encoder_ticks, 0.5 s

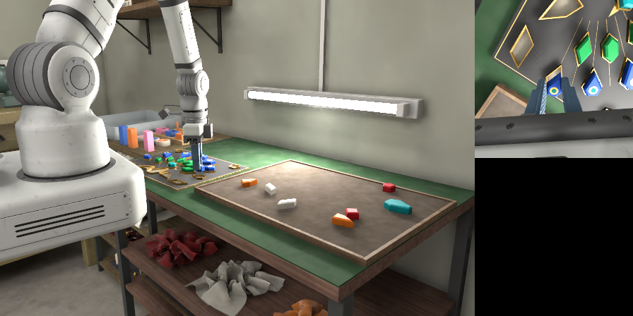R joints -30 38 125 0 17 68, 426 209 47, 0 0 -100, 62 79 0, 21. Torso joints 508. Base. Camera -53 -733 355, 53 81 -27, 83 -55 -3
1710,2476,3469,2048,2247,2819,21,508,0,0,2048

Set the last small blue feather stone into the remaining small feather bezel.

1712,2506,3464,2048,2222,2817,11,508,0,0,2048
